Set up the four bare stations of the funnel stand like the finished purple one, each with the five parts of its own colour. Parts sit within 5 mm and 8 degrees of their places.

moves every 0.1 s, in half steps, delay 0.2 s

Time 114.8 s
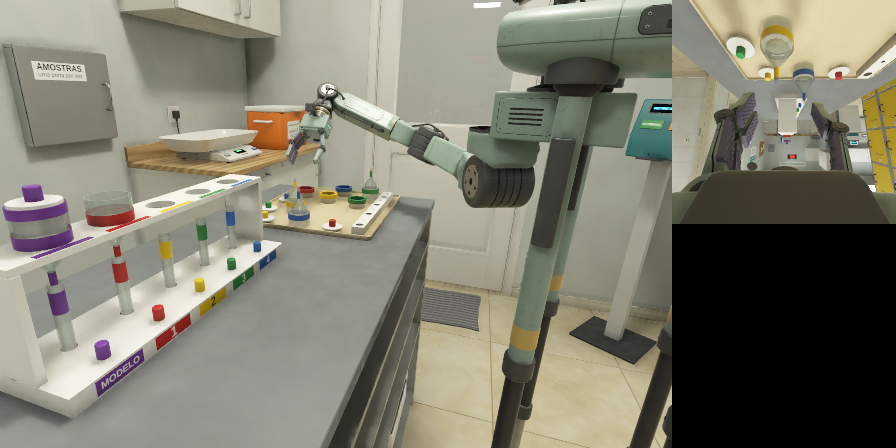C519 R479549539473567431593500464070e569539537

hold
hold
hold
R495522489
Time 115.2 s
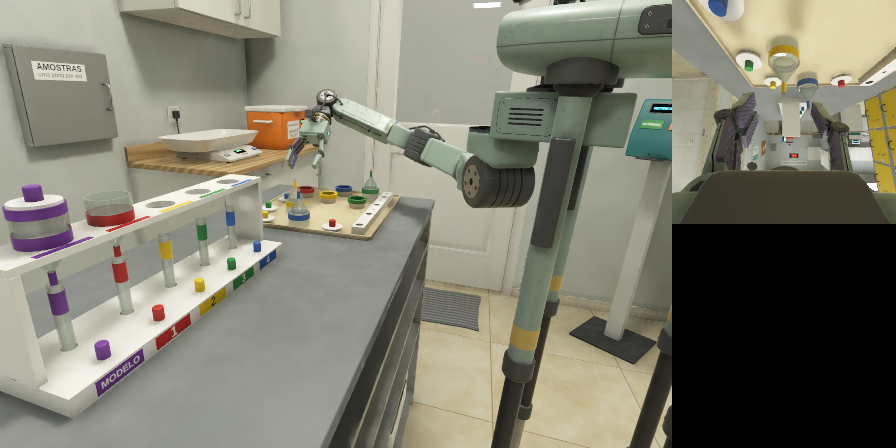C519 R478553542472567431593500463070e567540537

R492548479
R489570471
R487574471
R487578469
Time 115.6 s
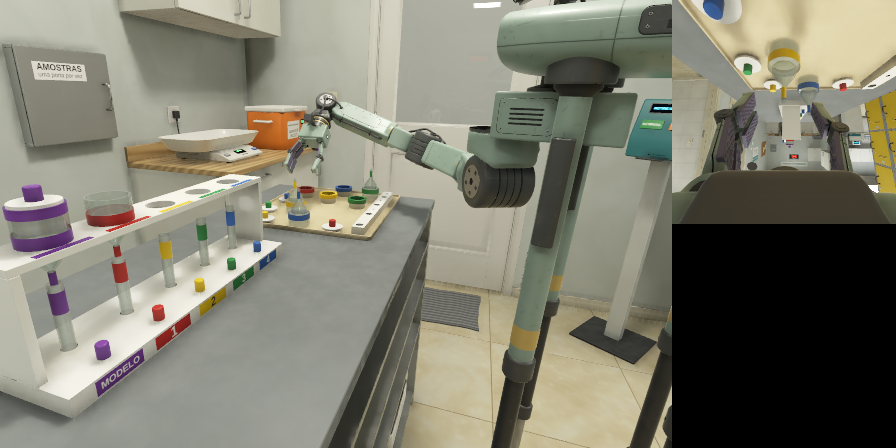C519 R478558540472567431593500463070e568543537

R487578467
R489564471e512530499
R492546481e508518499
R497524492e502510500
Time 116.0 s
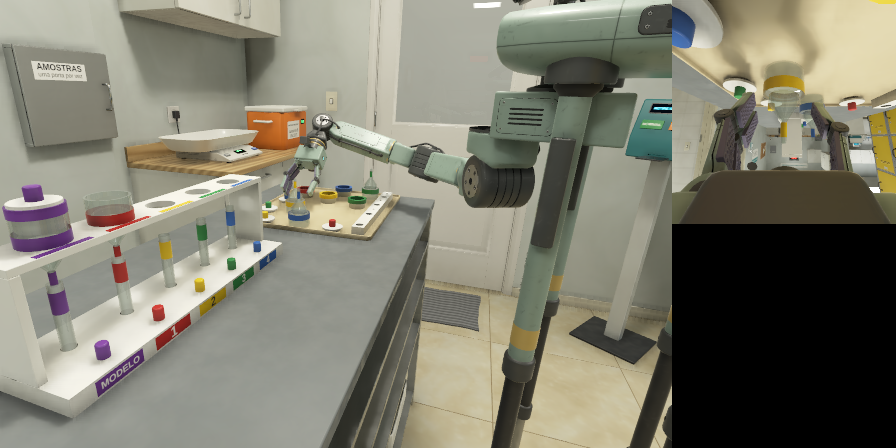C519 R475574533472567431593500463070e571554537

Re500506500
hold
hold
R500500498500500500480
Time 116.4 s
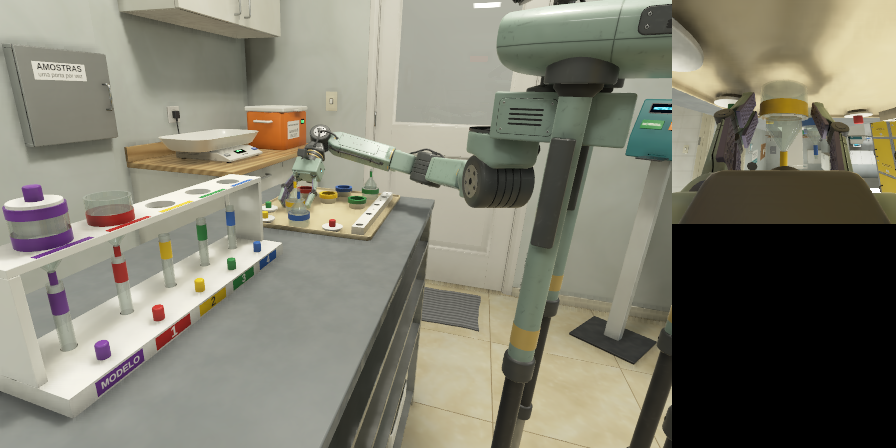C519 R474580531472567431593500463070e572556537

hold
R500500500
hold
hold
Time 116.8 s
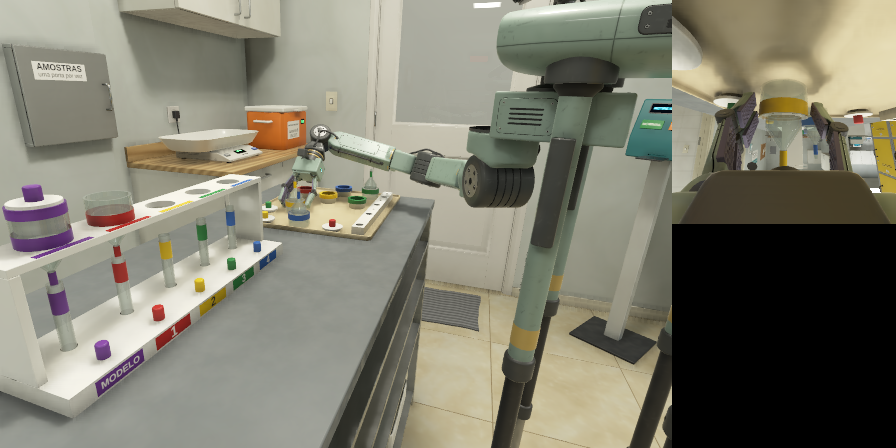C519 R474580531472567431593500463067e572556537

hold
hold
R500500500500500500493
R500498500
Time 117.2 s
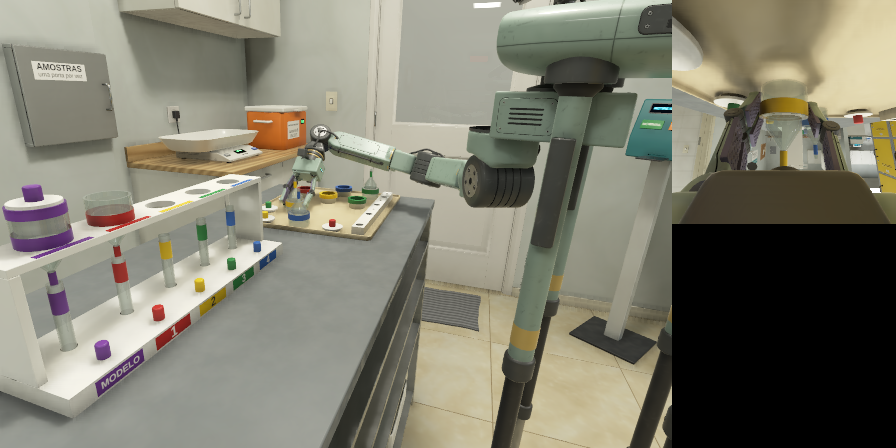C519 R474580531472567431593500463056e572556537

R500486500506498499504
R500474500512496499500
R500472502522492500500
R502478502530488499500
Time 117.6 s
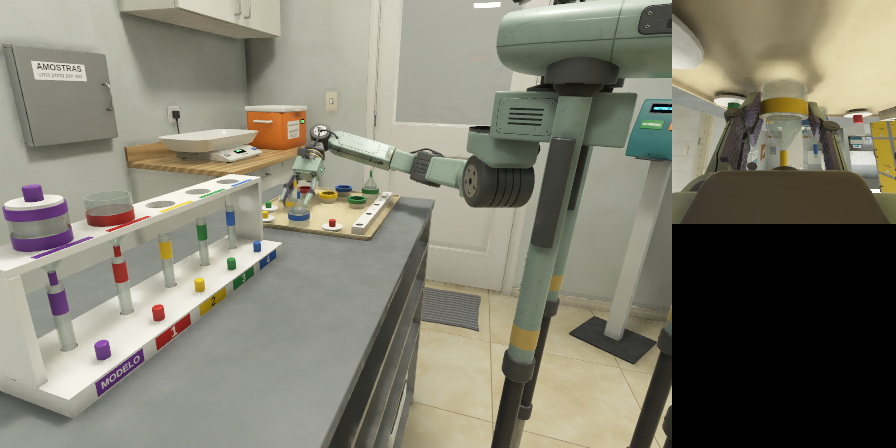C519 R474579531473568432593500463056e572555537

R502482502534486499500
R500484502536486499500
R500484502536486499500
R502486502536486499500
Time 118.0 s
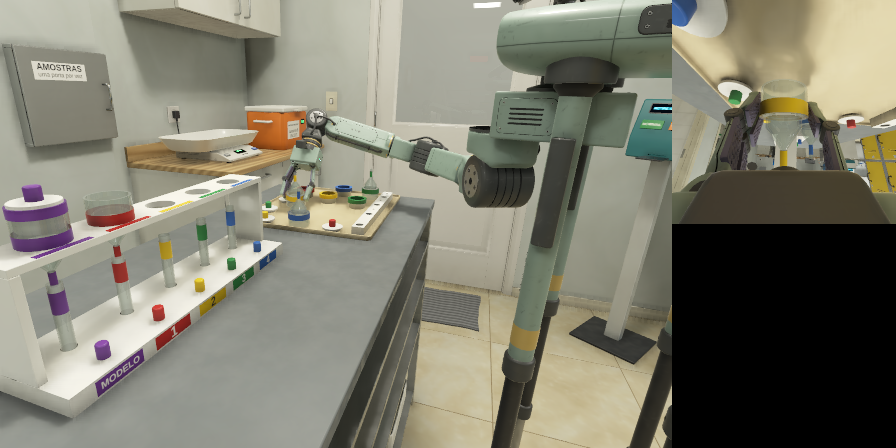C519 R474574531478580445596507471056e571547538

R502486504536486499500
R501486506534488501500
R503484506534488501500
R505486507534488501500
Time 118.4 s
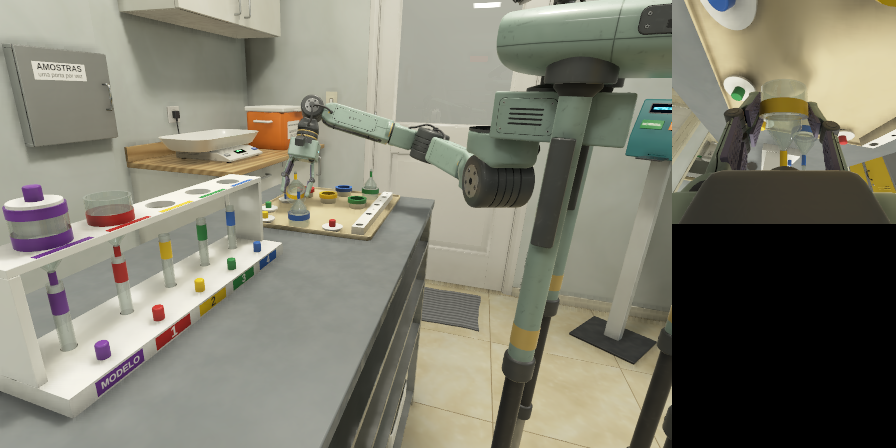C519 R474570532483593469598513485056e571536537

R507488507534486501500
R507490507536486501500
R509492509536486503500
R509494509536486503500
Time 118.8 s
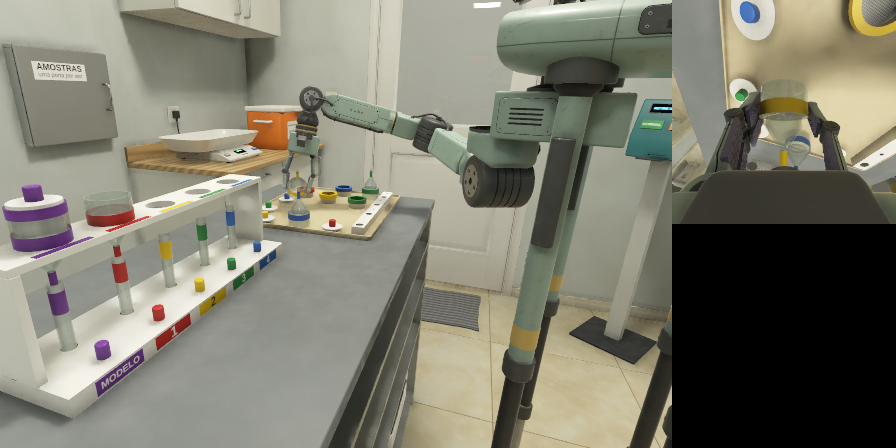C519 R475568533484598488599516496056e572531537

R511496511534486503500
R511500511534488503500
R511504511536488503500
R509508511536486505500
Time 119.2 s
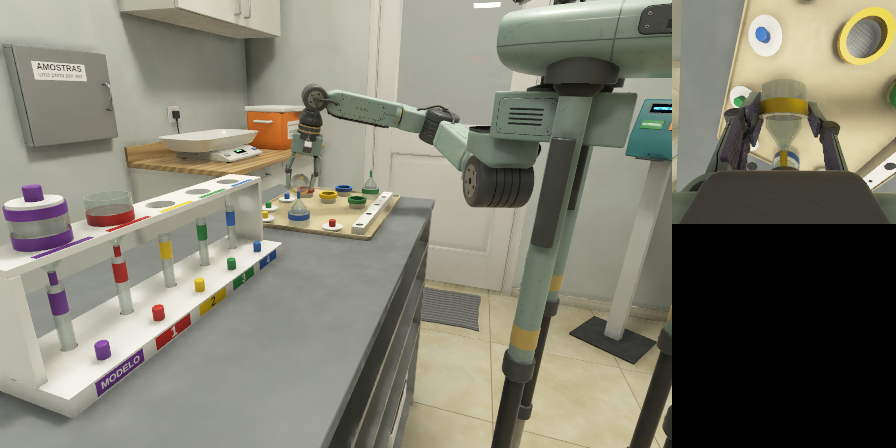C519 R477567535482598512598517511056e576525536

R507510509536486505500
R505510509534488505500
R504512504536486505500
R504514504536486505500
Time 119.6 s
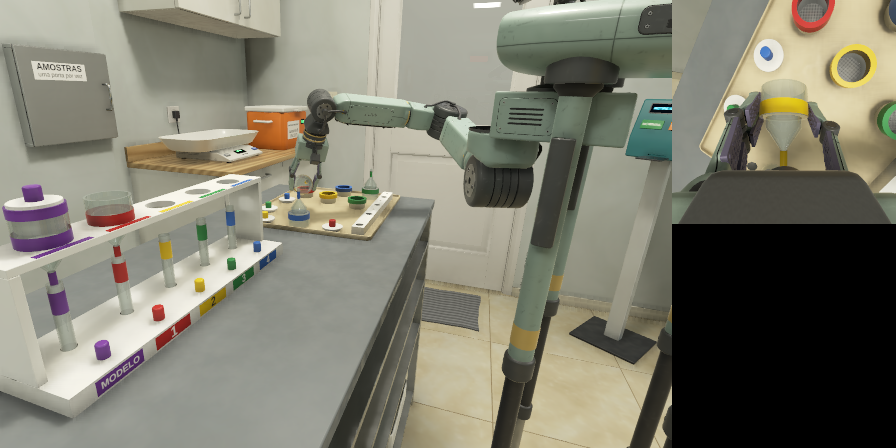C519 R479568537476591535596516524056e581521535

R502514502534486505500
R500514502533488507500
R498514502533488507500
R500514502533486507500
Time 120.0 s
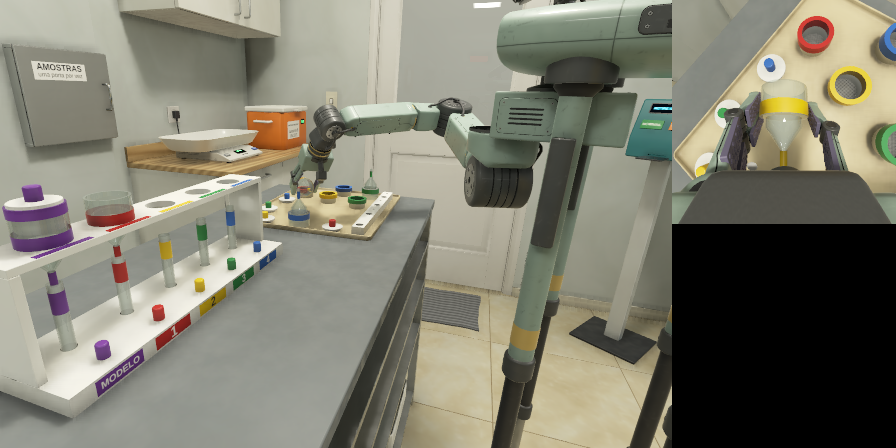C519 R480571538469578554592511537056e584519535

R500514502533486507500
R500514502533486507500
R498514500531488507500
R498516500527490507500
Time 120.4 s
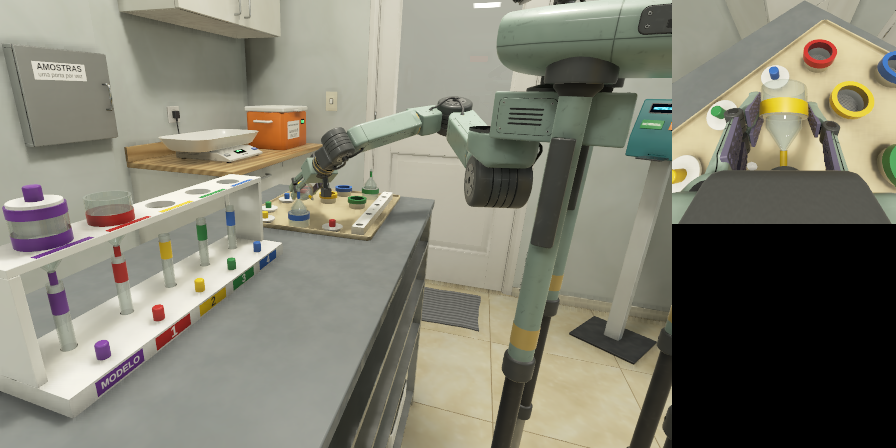C519 R479574539459561568588506548056e585518535

R498520500516494504500
R500524500
R500516500
hold
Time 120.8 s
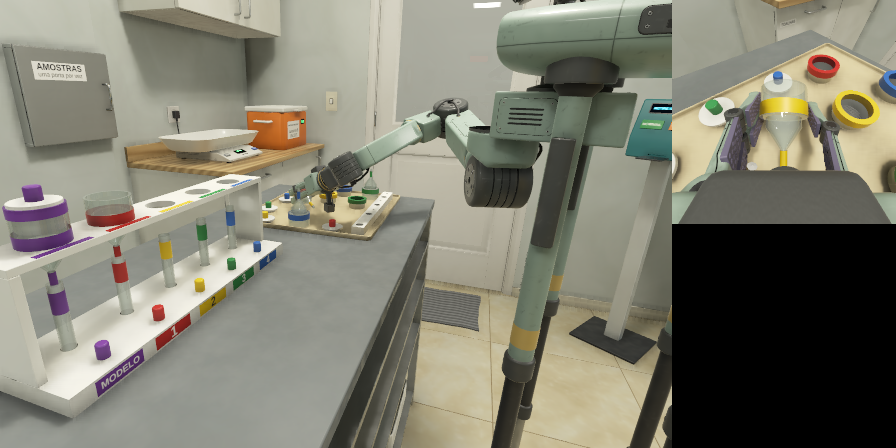C519 R479577539451546574584500555056e583519535

hold
R500500500500500502514
hold
hold
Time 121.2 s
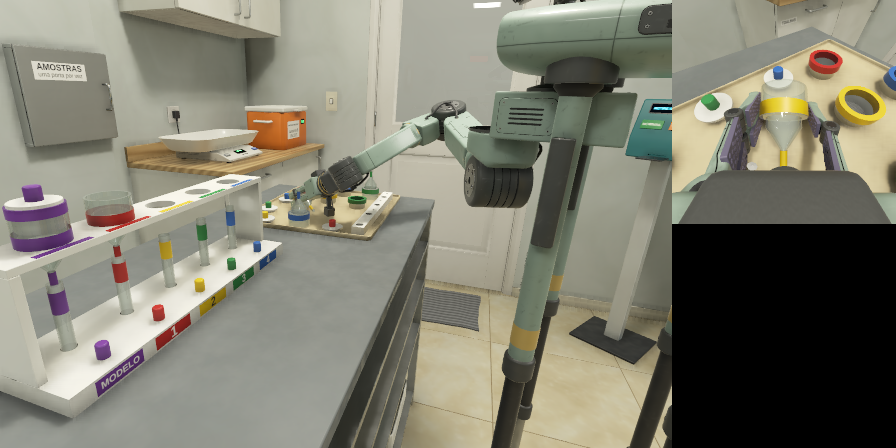C519 R479579539451546574584500555056e582521535

hold
R500500500500500498500
R500498502494500495500
R498498504487500491500
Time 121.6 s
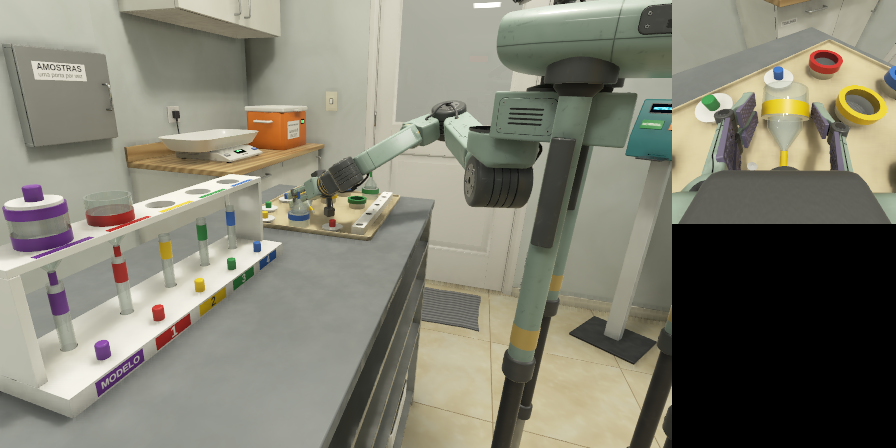C519 R479580539451545574584500555070e583521535

R497498506477500484500
R495498506470500481500e512488497
R495496508468500481500
R495496508468500479500
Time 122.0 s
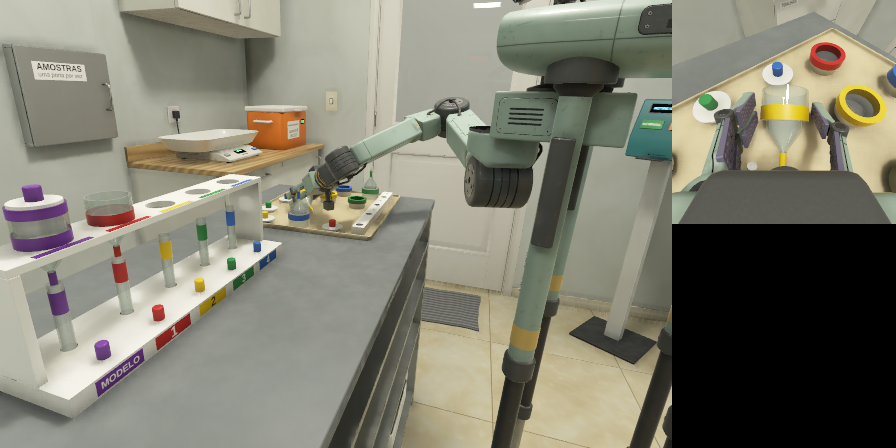C519 R479579539456558568584499555070e584519535

R495496506468500479500
R495496506468500479500
R497496506466500479500
R497496506466500479500
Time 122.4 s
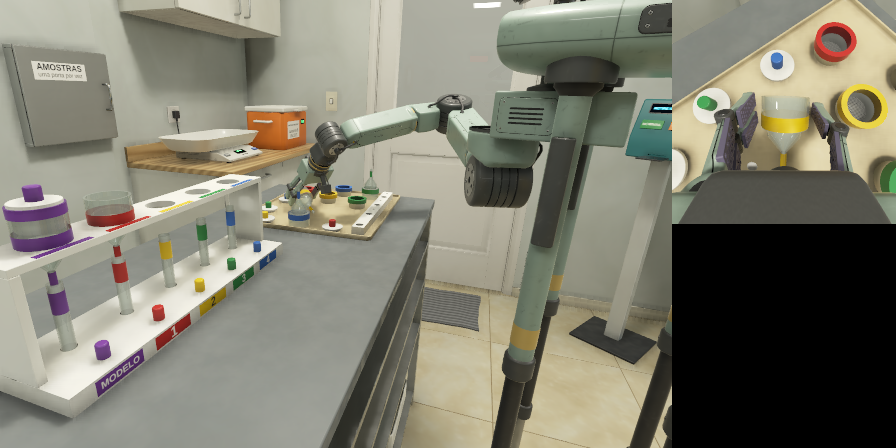C519 R478578541466578552584500555070e584516534

R496496504468500479500
R495496506468500479500
R495496506468500481500
R497496506472500481500
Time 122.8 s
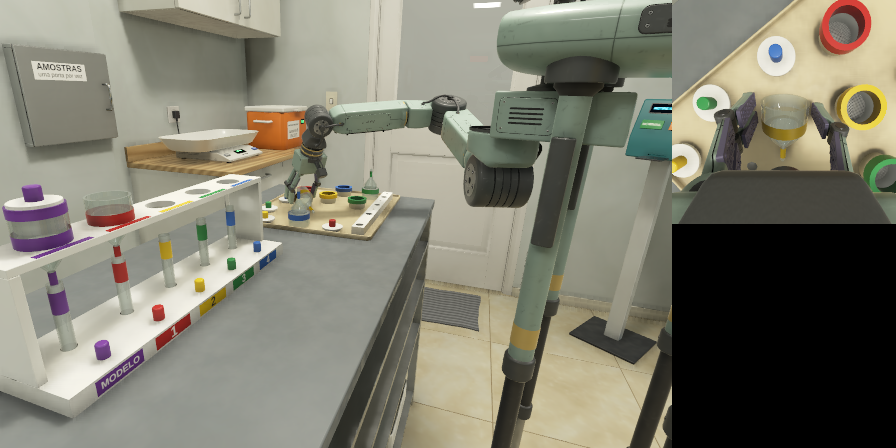C519 R477577542479593532584500555070e580517534

R498498504479500486500
R498498500487500491500
hold
hold
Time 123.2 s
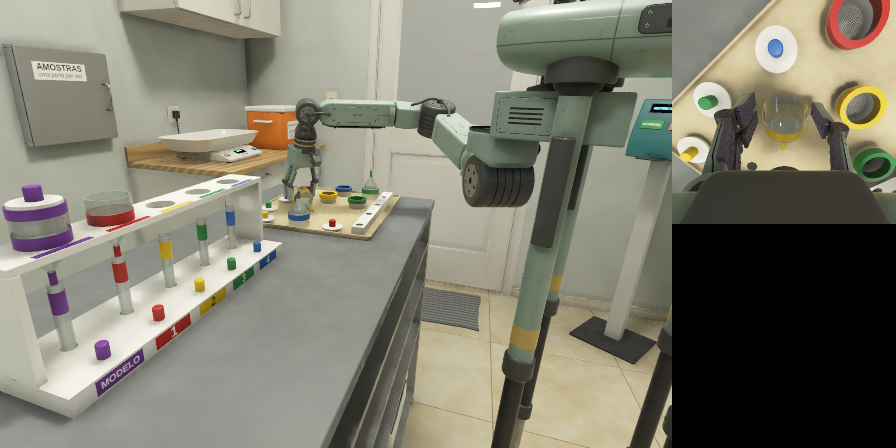C519 R476577543490599514584501555070e573520534

hold
R500500502500500500480
hold
hold
hold
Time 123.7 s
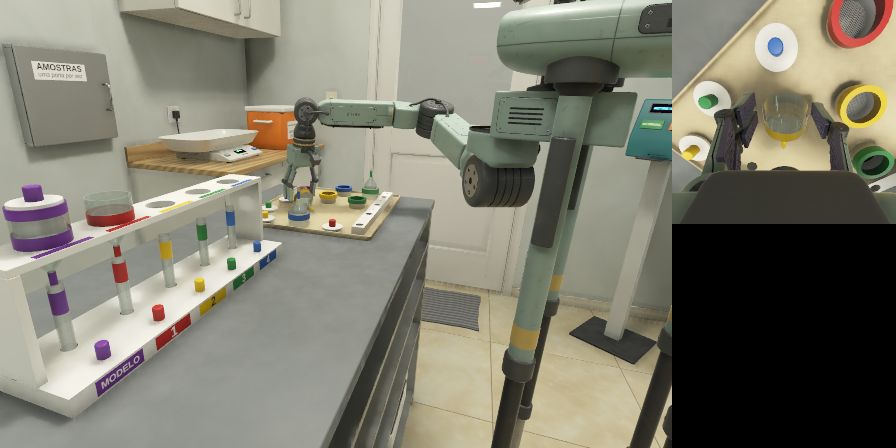C519 R476576543492599512584500555070e572520534

hold
hold
hold
R500500500500500500493
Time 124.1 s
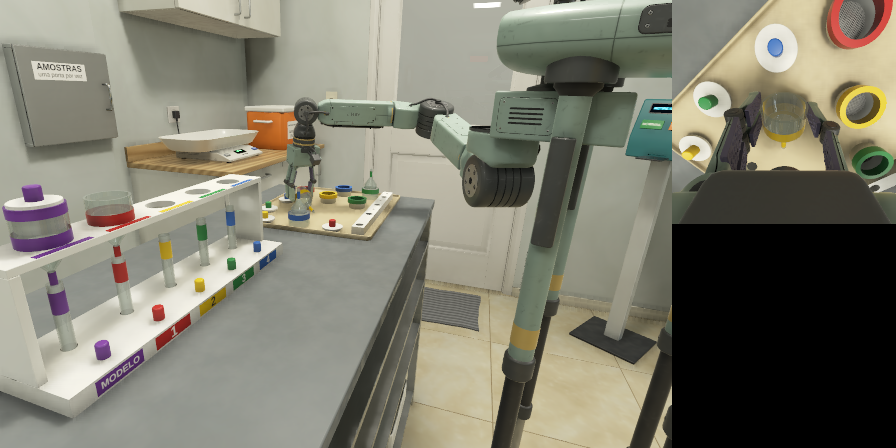C519 R476576543492599512584500555056e572520534

R496486498502500502500
R490462497506496503500
R473438487510492505504
R450428475513490509500
R431428461517488512500e458472480
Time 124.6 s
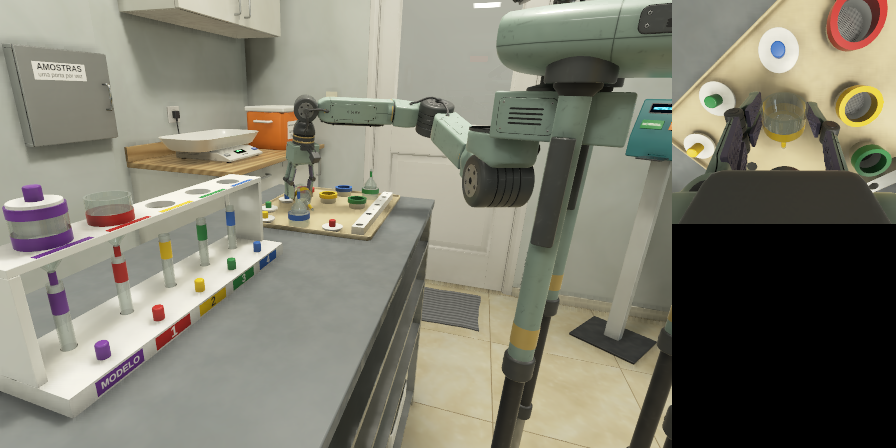C519 R475573543490599514583500556056e571518534

R422432452519486514500e447496485
R423436444519484516500e449498485
R425440439518484518500e454486480
R430442429518482518500e454496482
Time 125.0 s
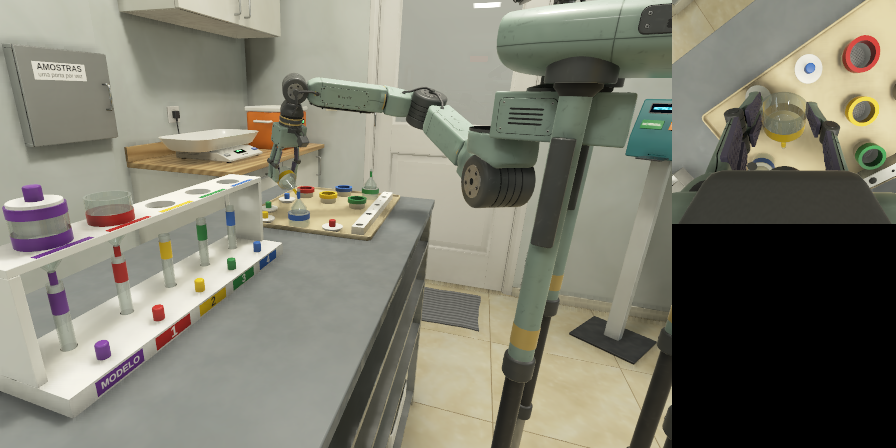C519 R462558536482596523578500563056e563514530

R435446425518482518500e456500482
R441448420518482520500e455504484
R448446413518482520500e458504482
R455448405516482522500e464496480
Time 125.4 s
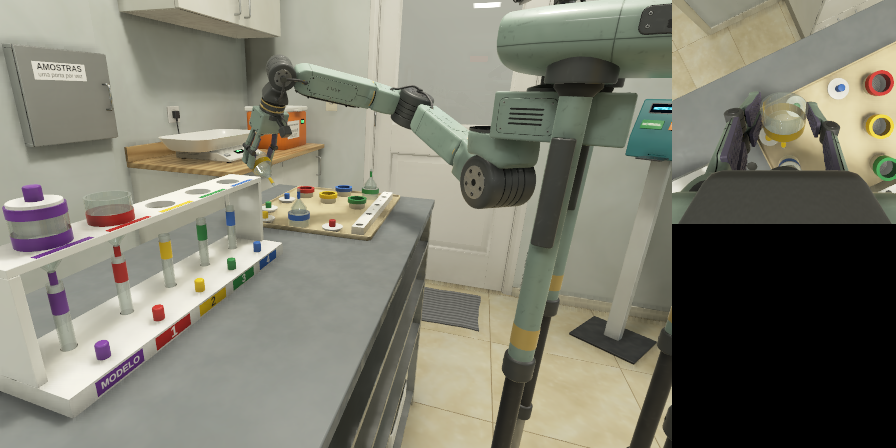C519 R448546521467589532569500572056e553512526

R461454406516484522500e470488479
R469454401516482522500e464502480
R476456397516482522500e466504481
R482460396514482523500e474494479
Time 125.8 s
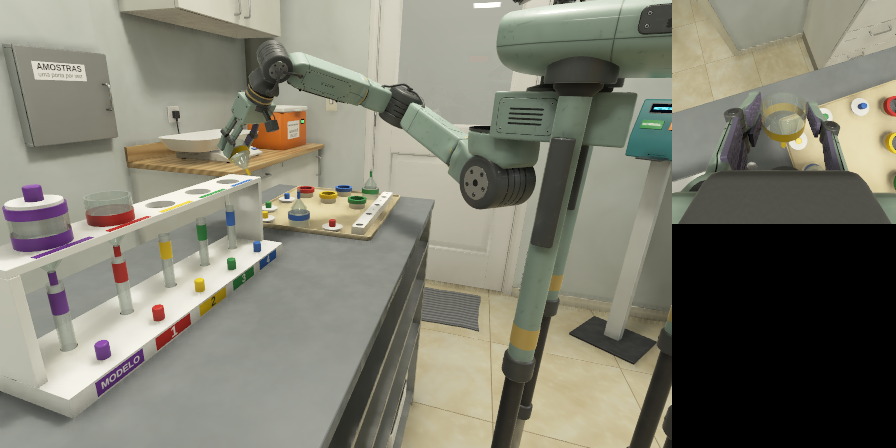C519 R438535502450578538560500580056e545511522

R488462394514482523500e470502481
R495464389512482523500e464512480
R498468391512482523500e466502477
R502470392512482523500e472488473
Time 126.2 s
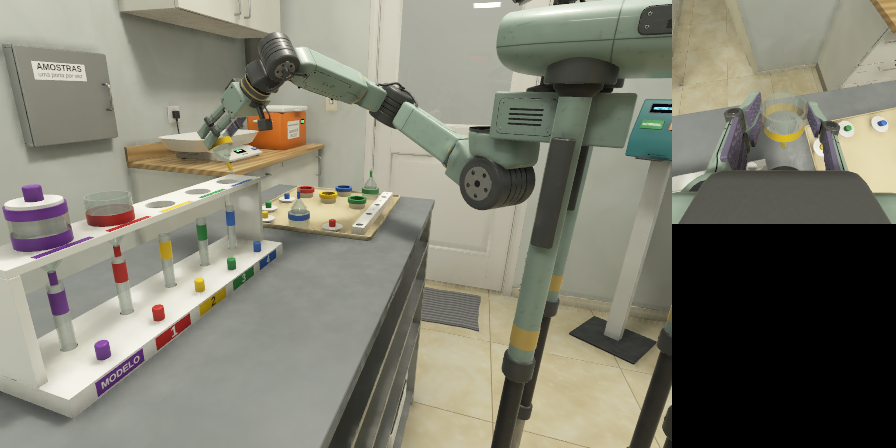C519 R434526480433564538549500587056e538512517

R506472390510482523500e471488469
R509476388508484523500e455510466
R508480390508484523500e451514461
R509482388508484523500e458500456
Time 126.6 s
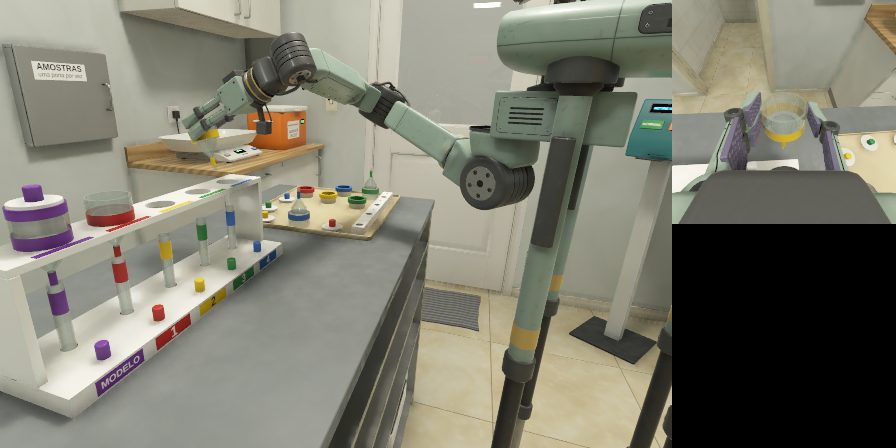C519 R434520457419549533537500593056e531511511

R511484389508484523500e465486450
R511488387506486521500e461484442
R507494388504488518500e460484436
R501502386503490512500e455488423
